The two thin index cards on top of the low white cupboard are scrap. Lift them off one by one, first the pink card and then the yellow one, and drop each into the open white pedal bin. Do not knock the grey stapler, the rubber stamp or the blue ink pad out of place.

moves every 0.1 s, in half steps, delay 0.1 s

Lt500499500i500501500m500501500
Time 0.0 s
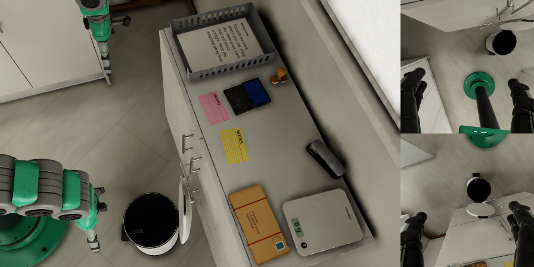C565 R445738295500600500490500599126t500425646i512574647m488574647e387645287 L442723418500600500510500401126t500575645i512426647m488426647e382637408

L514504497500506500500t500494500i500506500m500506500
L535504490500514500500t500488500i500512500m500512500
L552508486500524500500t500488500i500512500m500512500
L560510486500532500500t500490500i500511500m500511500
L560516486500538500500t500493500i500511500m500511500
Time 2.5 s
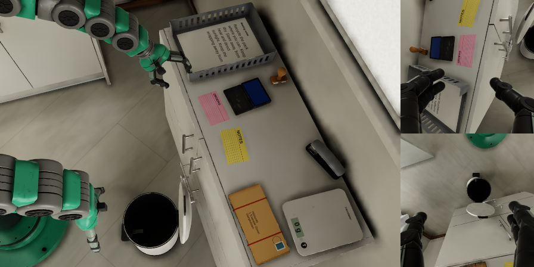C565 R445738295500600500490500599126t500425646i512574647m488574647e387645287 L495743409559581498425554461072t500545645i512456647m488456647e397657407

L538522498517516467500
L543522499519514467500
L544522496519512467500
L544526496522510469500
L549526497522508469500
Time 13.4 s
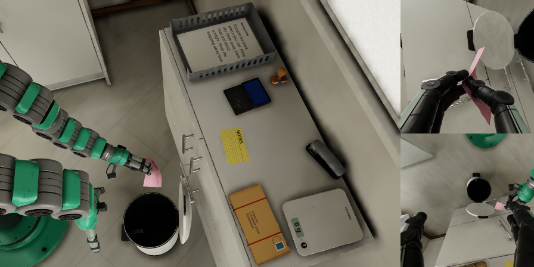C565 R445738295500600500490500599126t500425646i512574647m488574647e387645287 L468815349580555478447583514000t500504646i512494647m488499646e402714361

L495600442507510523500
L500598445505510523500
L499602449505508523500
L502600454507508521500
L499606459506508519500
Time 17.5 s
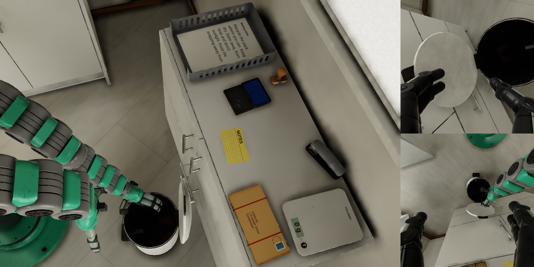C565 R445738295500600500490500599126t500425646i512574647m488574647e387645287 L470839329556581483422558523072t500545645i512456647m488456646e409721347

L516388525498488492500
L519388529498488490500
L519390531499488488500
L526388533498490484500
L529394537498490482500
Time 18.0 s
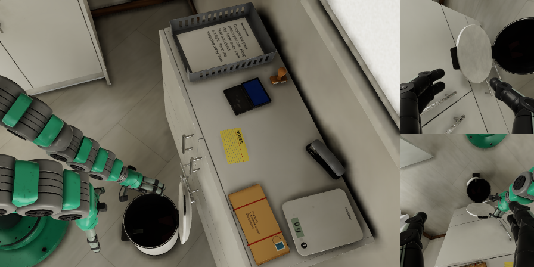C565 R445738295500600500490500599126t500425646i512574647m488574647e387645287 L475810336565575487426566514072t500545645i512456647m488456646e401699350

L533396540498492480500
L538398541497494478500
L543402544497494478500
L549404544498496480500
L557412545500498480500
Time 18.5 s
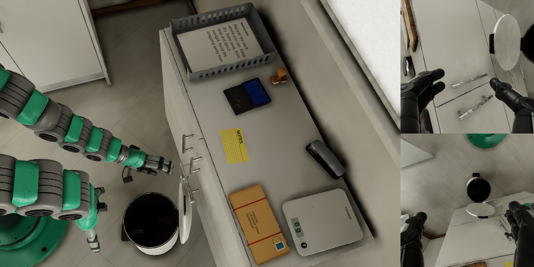C565 R445738295500600500490500599126t500425646i512574647m488574647e387645287 L485783347578562489438578508072t500545645i512456647m488456646e398685359

L566418547499498478500
L574428547497498478500
L581436550498498480500
L589450548498498482500
L598462544498500482500
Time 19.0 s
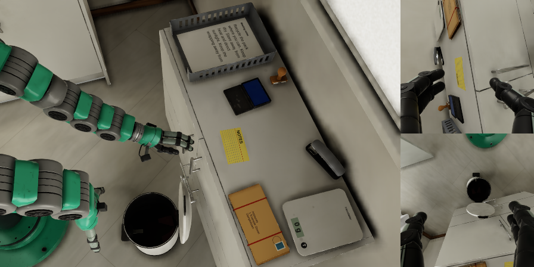C565 R445738295500600500490500599126t500425646i512574647m488574647e387645287 L504763359587548490453588506072t500545645i512456647m488456646e404682372

L603478538498500484500
L608486535499500486500
L602502524498500490500
L591512521
L573514514499498496500
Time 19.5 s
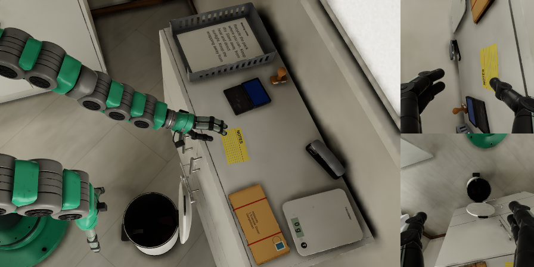C565 R445738295500600500490500599126t500425646i512574647m488574647e387645287 L531759367592538489462592504072t500545645i512456647m488456646e419695381

L554512511
L529510502
L510506500
hold
hold
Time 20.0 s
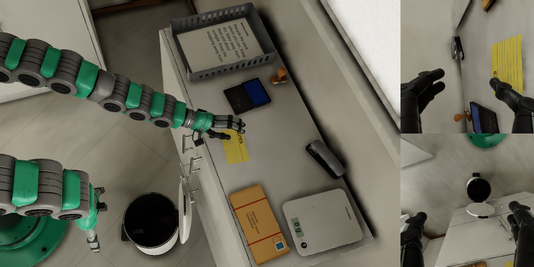C565 R445738295500600500490500599126t500425646i512574647m488574647e387645287 L541761369592537490463593504072t500545645i512456647m488456646e423701381

hold
hold
L516506498
L532514495
L542526495
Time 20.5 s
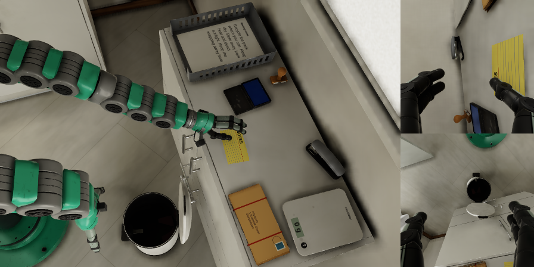C565 R445738295500600500490500599126t500425646i512574647m488574647e387645287 L543762369592537490463593504072t500545645i512456647m488456646e424702381

L542534495
L536530496
L522534497
L512522497
L506518499502500500500
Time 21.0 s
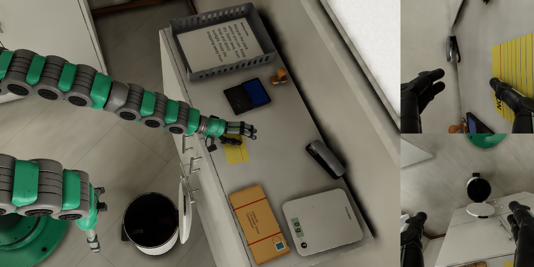C565 R445738295500600500490500599126t500425646i512574647m488574647e387645287 L551769367592538490463593504072t500545645i512456647m488456646e430716380

L502512500
L500506500500500500500
hold
L500502500
Lt500501500
L493504497
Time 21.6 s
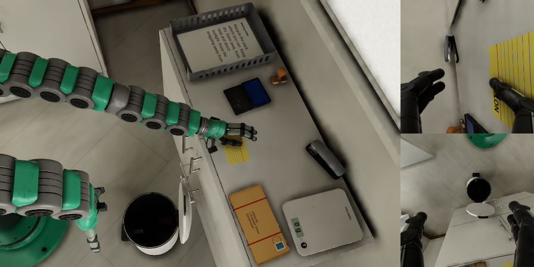C565 R445738295500600500490500599126t500425646i512574647m488574647e387645287 L552771367592538490463593504071t500544645i512456647m488456646e430718380

L487506495t500502500
L478506493500502500500
L469506491
L462504488t500506501
L460504484500502502500t500507501
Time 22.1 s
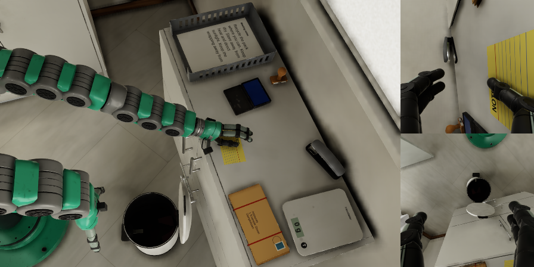C565 R445738295500600500490500599126t500425646i512574647m488574647e387645287 L546772366592537489463593504068t500541645i512456647m488456646e427713379

L457504483500504502500t500508500
L455504483t500509500
L457502483t500511500
L458504485500502502500t500511500
L462504486
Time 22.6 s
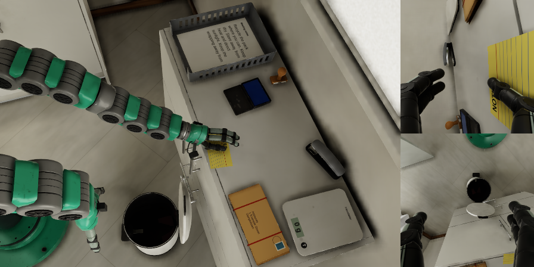C565 R445738295500600500490500599126t500425646i512574647m488574647e387645287 L535771362592537488463593505068t500541645i512456647m488456646e422705377

L465506489500502502500t500512500
L474506492
L482504494t500514499
L491506496
L496506499t500514499
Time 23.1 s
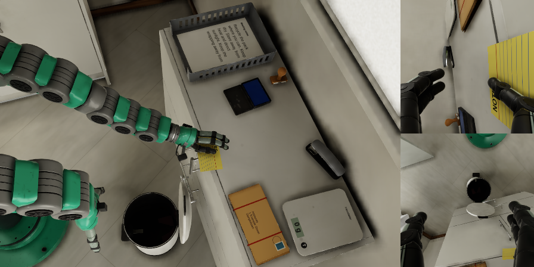C565 R445738295500600500490500599126t500425646i512574647m488574647e387645287 L528771359592537487463593506070t500543645i512456647m488456646e419702375

hold
hold
L505494503
L505488503t500504500i500503500m500503500
L496486501500502500500t500492500i500508500m500509500
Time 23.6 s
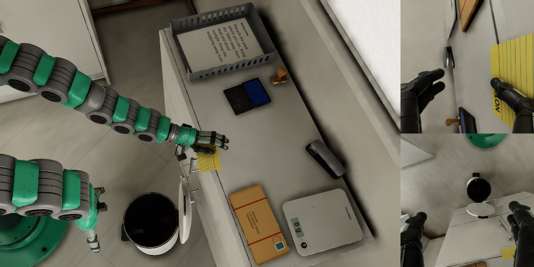C565 R445738295500600500490500599126t500425646i512574647m488574647e387645287 L529769359592538487463593506077t500550645i512456647m488456646e418701376

L483488498t500487500i500512500m500512500
L472490492t500488500i500512500m500512500
L462494488t500488500i500512500m500512500
L460498484498500498500t500488500i500512500m500512500
L456508485498500498500t500488500i500511500m500510500
